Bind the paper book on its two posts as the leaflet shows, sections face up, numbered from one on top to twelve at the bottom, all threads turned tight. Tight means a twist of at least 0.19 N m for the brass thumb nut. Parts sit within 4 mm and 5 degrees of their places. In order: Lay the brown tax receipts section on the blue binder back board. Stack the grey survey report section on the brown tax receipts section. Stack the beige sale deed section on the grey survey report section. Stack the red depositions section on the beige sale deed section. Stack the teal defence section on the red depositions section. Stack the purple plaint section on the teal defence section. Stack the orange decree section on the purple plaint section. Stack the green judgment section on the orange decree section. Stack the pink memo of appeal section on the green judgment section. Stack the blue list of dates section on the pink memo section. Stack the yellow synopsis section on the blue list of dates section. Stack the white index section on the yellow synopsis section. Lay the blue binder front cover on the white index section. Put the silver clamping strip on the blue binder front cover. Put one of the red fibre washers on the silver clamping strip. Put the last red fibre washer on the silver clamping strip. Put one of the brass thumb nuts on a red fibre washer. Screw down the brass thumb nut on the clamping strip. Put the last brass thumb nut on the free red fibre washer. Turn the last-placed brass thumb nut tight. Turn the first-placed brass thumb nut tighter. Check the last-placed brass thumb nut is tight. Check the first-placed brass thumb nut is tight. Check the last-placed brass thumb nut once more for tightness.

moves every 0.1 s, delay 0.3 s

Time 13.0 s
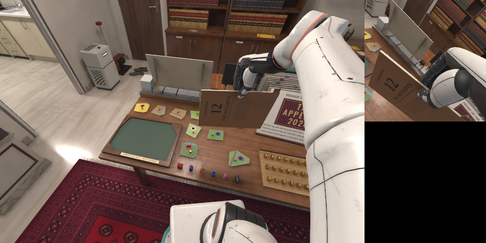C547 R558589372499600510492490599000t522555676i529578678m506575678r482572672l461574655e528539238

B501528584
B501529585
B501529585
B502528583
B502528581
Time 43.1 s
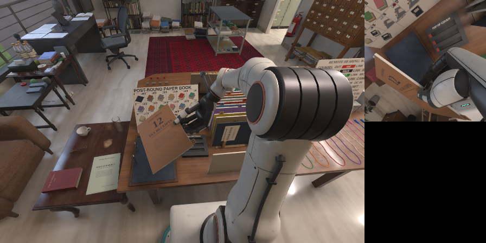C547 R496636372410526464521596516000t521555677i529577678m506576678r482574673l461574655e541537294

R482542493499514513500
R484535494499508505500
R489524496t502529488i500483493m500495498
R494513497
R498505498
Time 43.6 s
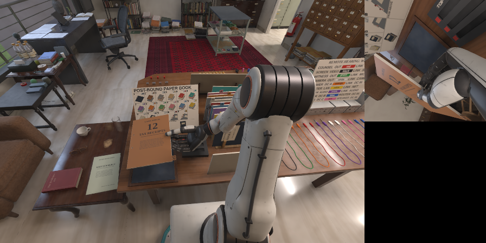C547 R484658370401491492490599508000t521554677i529576678m506576678r482574673l461574655e544545311

Ri498485493
hold
hold
R500499499500500501500
hold
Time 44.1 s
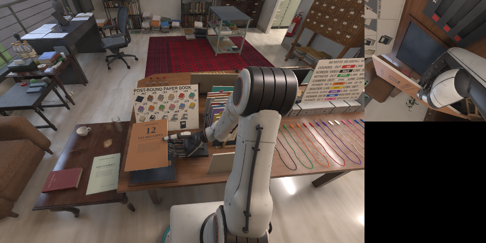C547 R480666369401491495490599508001t522554677i531576677m506576678r482574673l461574655e543548316

R501502499500500502500
R503507499499499503500
R504513500498498504500
R504515500498497505500
R504512499498498504500
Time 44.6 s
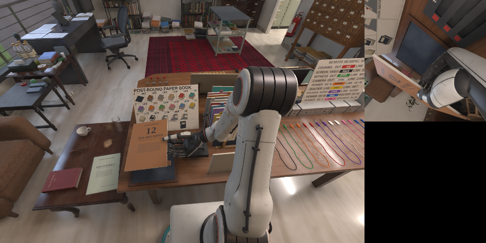C547 R480666369401490495490599508001t521554677i530576677m506576678r482574673l461574655e543549316

R502506499499499502500
hold
hold
hold
hold
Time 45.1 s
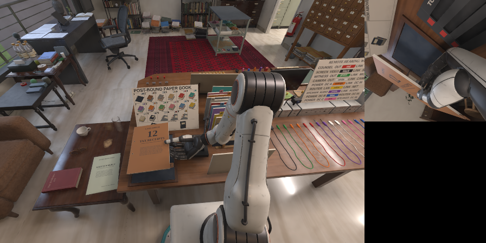C547 R482672369402484491484599504001t521554677i530576677m506576678r482574673l461574655e545556325

hold
R501497498
hold
hold
hold
R500501500500500502500
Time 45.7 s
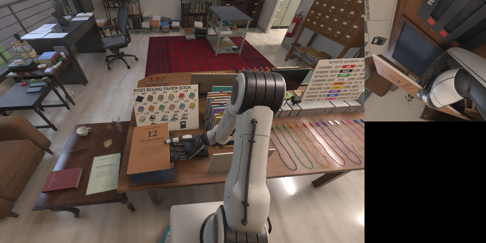C547 R482672369402484491484599504001t521554677i530576677m506576678r482574673l461574655e545556325

R500503500
R500504499
R500504499
R499504499
R499503499
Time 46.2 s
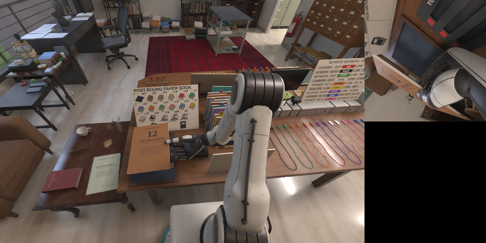C547 R482673369402483491483598504001t521554677i530576677m506576678r482574673l461574655e546557326

R500501498
R502500498
R503500499t503530488i498486495r500497499
R503500500
R501500501
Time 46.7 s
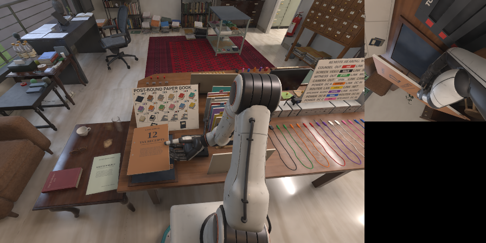C547 R482675369402483491483598504001t521554677i530576677m506576678r482574673l461574655e546558327

R499500500
R499500499
R500500498
hold
hold
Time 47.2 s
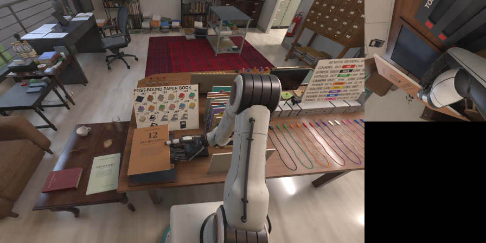C547 R482676369402483492483598504001t521554677i529576677m506576678r482573673l461574655e546559328

hold
R499501499500499492500t501516495i500492497m500497499r500499500
R498503498501499484500t499500500i500499500m500499500r500499500
R497503498502500482500t500499500i500501500m500501500r500501500l500501500
R496504498502500481500r500500499
R497504499501500481500r500501500l500501500
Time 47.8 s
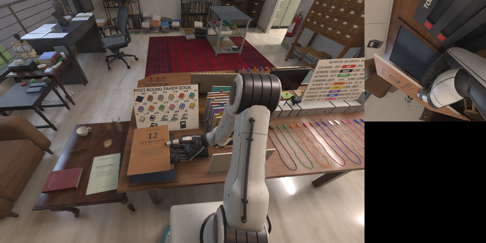C547 R482677369401488491488599504001t521554677i529576677m506576678r482574673l461574655e545557326

R497504498501500481500
R496504498502500481500t500495500i500505500m500507500r500505500l500507500
R495505498502500481500t500498500i500504500m500505500r500506500
R495505498501500481500t500494500i500510500m500509500r500513499l500508500
R495505499501500481500t500499500i500506500m500502500r501509499l500507500
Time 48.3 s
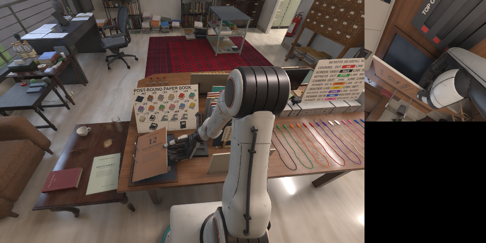C547 R481681369403523491523597507005t521552677i530578678m506578678r482575673l461575655e537546313

R495505499502500481500t500497500i500507500m500504500r501511499l500509500
R494503498502500481500i500503500r500503500l501504500
R494501498501500481500i500501500m500502499r500500501l500505500
R496499499501500482500t500499500i500498500l500503500
R507498501501500489500r500498500l500503500
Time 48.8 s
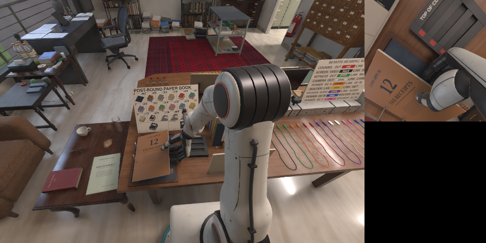C547 R479686369417556493555583510020t521547677i530589678m506587678r483589672l461588655e529541303

R520497502r500497500l500501500
R527497502i500498500m500499500l500499500
R526494502500499499500t500502500m500499500r500499500l500497500
R520481505501494496500t500500499i500498500m500498500r500499500l500498500
R514465509501488493500t500501500i500498500m500498500l500498500
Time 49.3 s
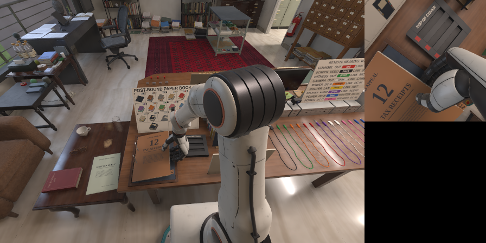C547 R483687369433574494573567511023t521545677i530590678m506590678r482590673l461593655e526540299

R514452513502483490500m500498500
R517446516503480489500t500501500i500498500m500498500r500499500l500498500
R522445520504479489500t500503499i500497499m500499500l500499500
R526449522504479490500t500501500i500498500m500498500r500498500l500499500
R530454525505479490500t500503500i500499500m500499500l500499500
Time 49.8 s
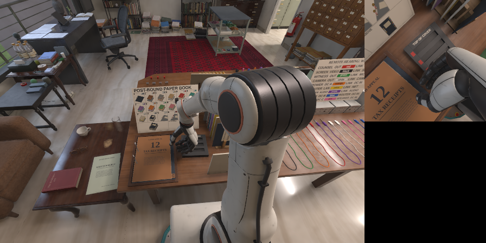C547 R494674373441580486576560524019t521546677i530587678m506587678r482588673l461590655e530537292

R534459527506480490500t500500501m500498500r500498500
R538465529507480491500t500502500i500499500m500499500l500499500
R542469532508479491500m500499500r500499500l500498500
R545474533509479492500t500501500i500499500m500499500
R545478532510480493500t500501500i500498500m500498500r500498500
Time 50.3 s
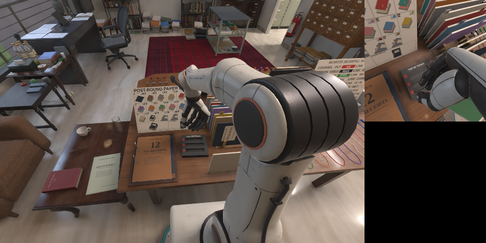C547 R510648385466591476570542558014t521549677i530585678m506585678r482585673l461588655e533534285

R546480533511480493500t500504499m500499500l500499500
R547481533511480494500t500501500m500499500l500499500
R548482533512480495500
R548482532513480496500
R545485530512481497500
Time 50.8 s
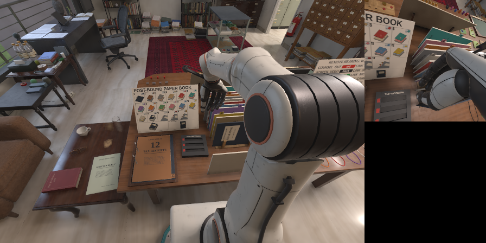C547 R535634404488598482546522586010t521551676i530582678m506583678r482583673l461586655e537534285

R542489528511483497500
R540494528511485498500
R539498527511485499500
R540504528511486500500
R541510530510487501500
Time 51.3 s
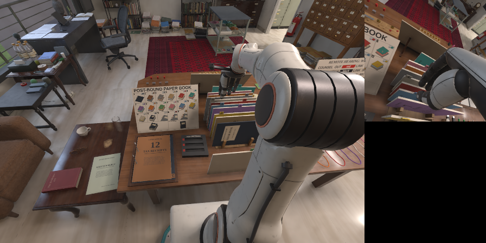C547 R560626422499600498511502599009t521551677i530582678m506582678r482583673l461586655e543536291

R537516529507490501500
R531521526505495501500
R521519519
R511512510502500500500
R504505504
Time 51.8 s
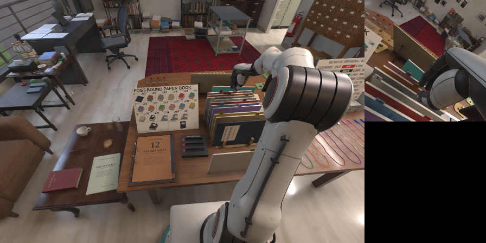C547 R581630438498599513486487598009t521551677i530582678m506582678r482583673l461586655e554544305

hold
hold
hold
hold
hold
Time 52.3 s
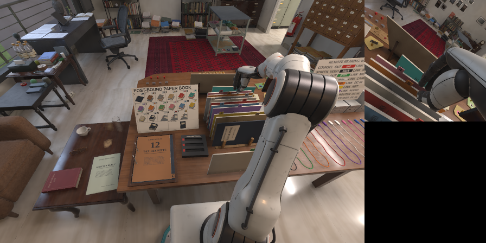C547 R587636444497599515484484598009t521551677i530582678m506582678r482583673l461586655e559549312

hold
R499499498
hold
R499499499
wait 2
R498506498
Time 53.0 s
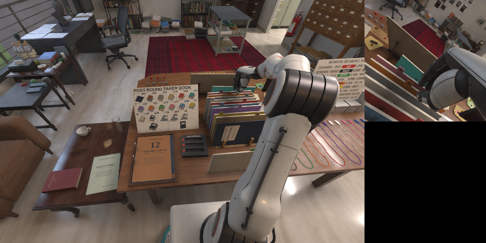C547 R587636444497599516484484597009t521551677i530582678m506582678r482583673l461586655e559548312

R495517498
R494523498
R497520499
R499516499
R500514499
R500510499
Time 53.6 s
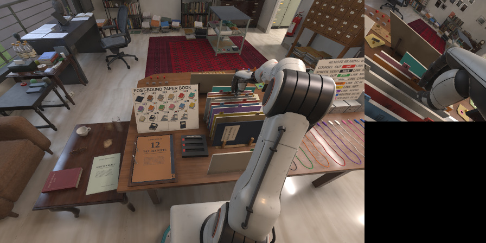C547 R585644444497599515484484598009t521551677i530582678m506582678r482583673l461586655e559549313

Rt500503500i501499501m500498501r500496500l500497500
Rt500505500i501498501m500497501r500494500l500495500
Rt500499500i500496500m500497501r500494500l500495500
Rt500501500i500499500m500502501r500495500l500494500
Rt501513496i499494498m500500499
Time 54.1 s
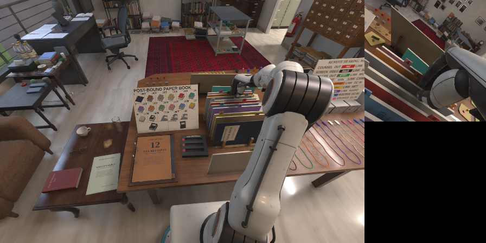C547 R586648444497599517485483597004t522553677i530579678m506578677r482581673l461584655e559550315

R498504498499500500500t503525491i499490495m500498498
Rt503530488i499486494m500496498r501495498
R498503499499500500500i499485494m500495498
Rl500499500
hold
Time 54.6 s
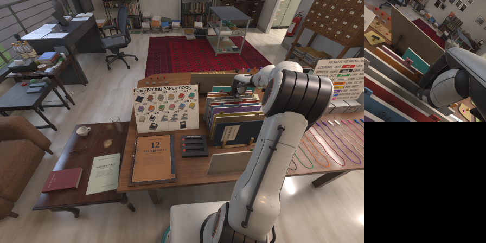C547 R586648444497599516485483597001t521555676i529578678m506577676r482575673l461577655e559550315

hold
R498487499
R498472499
R499460500
R500458499
R500462500501500500500
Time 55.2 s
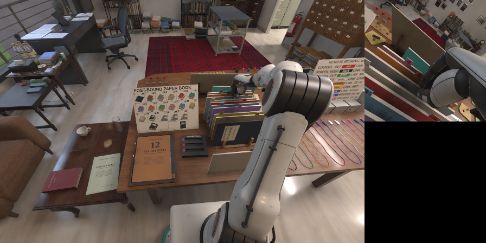C547 R585647444497599515485484598000t521556676i529578678m505577676r482575673l461576655e559550314

R500469501503500501500
R499485504505500501500
R499500505507500501500
R500510503
R501511500502501501500t502521492i500488495m501496498r500497499
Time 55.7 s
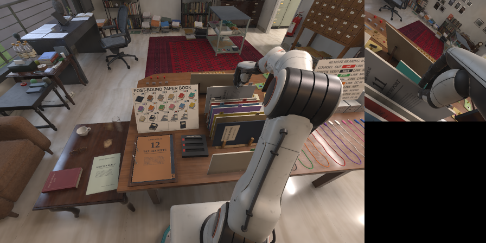C547 R585628444497598517485482597000t522556676i529578678m505576676r483574673l461576655e557546309

R500506499t501507498i500496499m500499500r500499499
Rt500499500i500501500m500501500r500501500l500501500
Rt500499500l500502500
Rt500498500i500501500m500502500r500502500l500503500
Rt500498500i500502500m500502500r500502500l500503500
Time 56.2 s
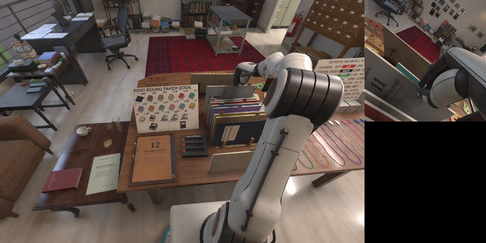C547 R585631447496597524485476596001t522556676i530579678m506577677r482574673l461576655e557547309

Rt500497500i500503500m500503500r500503500l500503500
Rm500501500
Rm500501500r500506500l500505500
Rm500502501r500506500l500506500
R498499499
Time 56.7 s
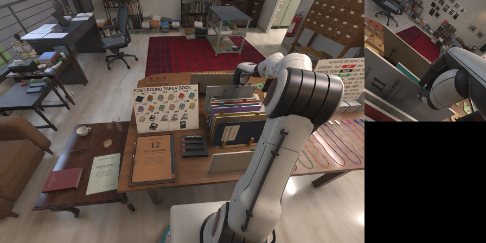C547 R585631446496597524485476596008t522552676i529582678m505580677r482577673l461580655e557547309

R492501499497500499500
R486504499494500499500
R482505499493500499500t500499500
R484504499494500499500
R490501499
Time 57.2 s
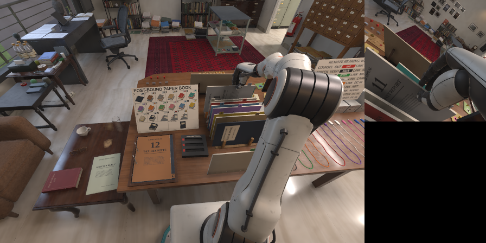C547 R584631446496597522485478596011t522551676i529583678m505582678r482584673l461586655e557547310

hold
hold
Rt500502500i500496499m500498500r500496500l500497500
Rt500504500i500494499m500495500r500494500l500495500
Ri500494500r500494500l500495500
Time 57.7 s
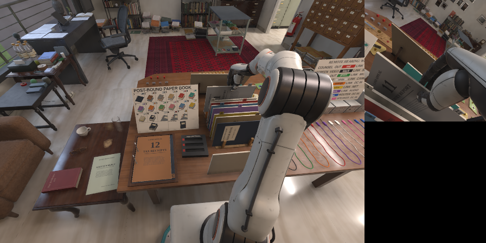C547 R578633446498599514485486598012t522550676i529583678m505582678r482584673l461587655e555547311

Rt500504500i500496500m500495500r500494500l500495500
Rt500499500i500501500m500495500l500495500
Rt500505499i500496499m500499500r500495499l500495500
Rt501516494i500490496m501498498
Rt502527490i499485495m501496497l500498500
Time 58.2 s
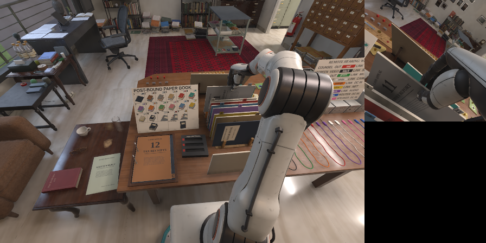C547 R578633446497599514485486598004t522553677i529578679m505577678r482577673l461581655e555547311

Rt503529489i499484494m501494497r501496498
Ri499483494l500499500
Ri499483493m500493497l500499500
hold
hold
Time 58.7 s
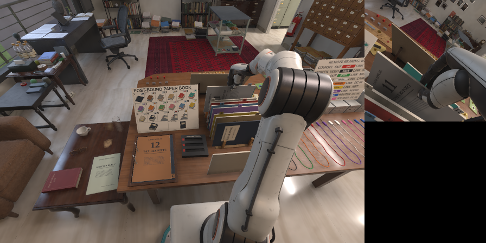C547 R578633446497599514485486598000t522555676i531577679m506576677r483573673l461575655e555547311

R499492499
R498482499
R497466499
R496453498
R494442497
R492437497499500500500
R489434497498501500500
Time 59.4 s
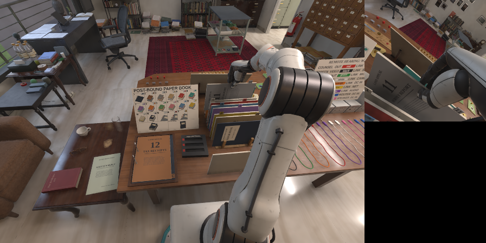C547 R577627446497599514485486598000t522555676i531577678m506575677r483573672l461574655e554546310

R486436495495503499500
R478445489489508499500
R472456484484513499500
R466476477481516500500
R463494471479517501500
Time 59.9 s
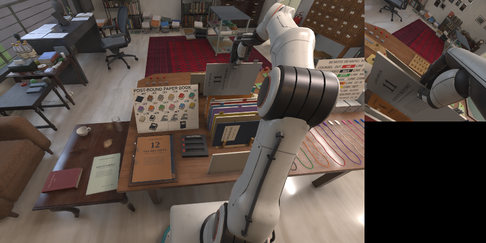C547 R572594444498599511487489599000t522555676i531577678m506575677r483573672l461574655e551544307

R462508468478518503500
R463517468478517505500
R464522468478517506500
R466525469479517507500
R467528469479517509500t502528488i498483493m500495497r500498499
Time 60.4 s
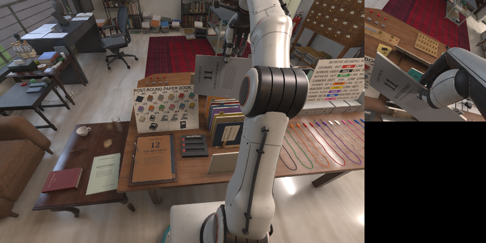C547 R554583430494598479517522596000t522555676i531577678m506575677r483572672l461574655e545547314

R469531469480516510500
R470534470481516512500
R470535471481517513500
R472538471482517514500
R473540472484517515500
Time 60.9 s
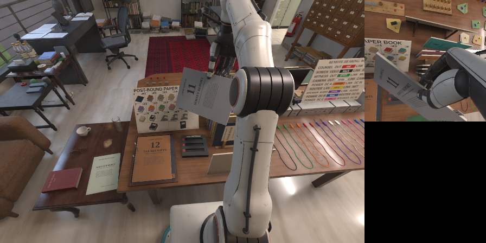C547 R535597412468582452540557572000t522555676i530577678m505575677r483572672l461574655e541548315

R474542473486518517500
R475543474487518517500
R476545474488518518500
R477545474490518518500
R477547474491518518500
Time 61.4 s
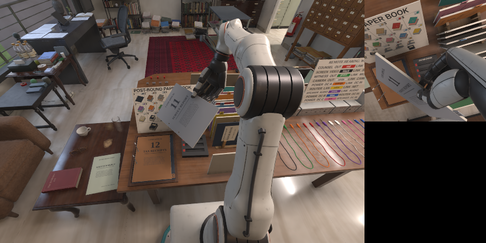C547 R517616397433553449538585538000t522554676i530577678m505575677r482572672l461574655e542545311

R476547474492518519500
R475547474494519520500t503530488m501496499r500499500
R475547473495519519500
R473550472497516516500
R471552471498512512500
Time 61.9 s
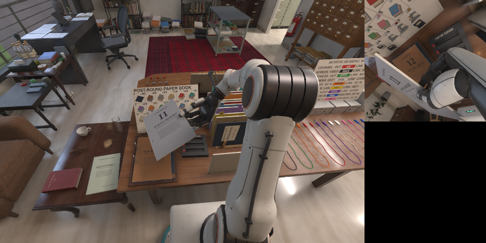C547 R502639385406516469513599512000t522554676i530576678m505575676r482572672l461574655e545544309

R474544475499508506500
R479534480
R486522487
R493513492
R498505496
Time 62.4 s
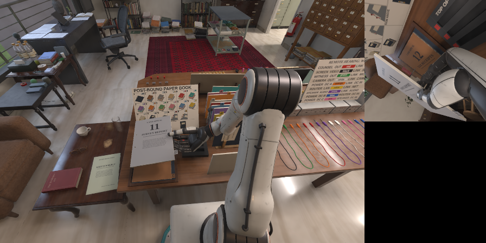C547 R486664373401488492487599507001t522554676i530576678m506575677r482572672l461574655e546550318

hold
R500499498
hold
hold
R502501496500501501500
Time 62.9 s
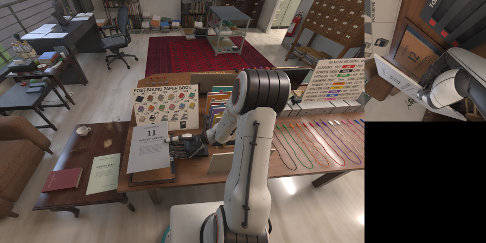C547 R482671370401489493488599507001t522554676i530576678m506575677r482572672l461574655e544552321

R503504494501502502500
R503505495
R501504498
R500504499
R500504499
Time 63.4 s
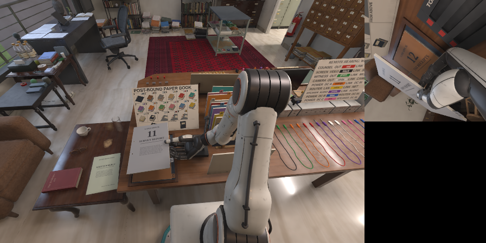C547 R482672368401488495488599508001t522554676i530576678m506575677r482572672l461574655e545553321

R500504499
R499503499
hold
R501500498
R503500499
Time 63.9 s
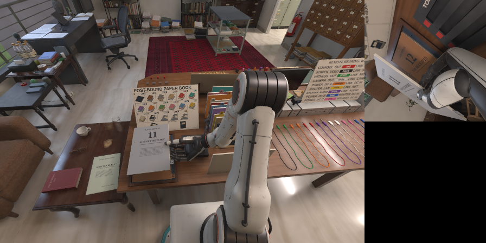C547 R483675368401488495487599508000t522554676i530576678m506575677r482572672l461574655e545555324

R503500500
R501500501
R499500501
R499500500
R500500498
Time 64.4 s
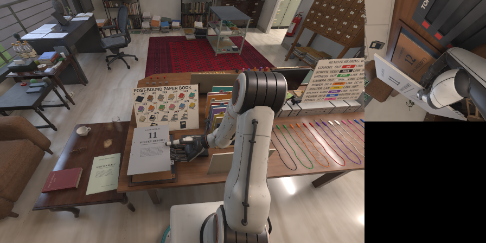C547 R483675368401488495487599508000t522554676i530576678m506575677r482572672l461574655e546555324

hold
hold
hold
hold
hold
